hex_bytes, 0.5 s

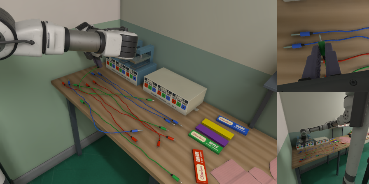R -186 531 991, 23 94 26, 81 -3 -59, 10. Base. Camera 631, 4 58 82, 100 -6 0

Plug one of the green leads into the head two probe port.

A32A5EA8D7B68209EBFEE800800800
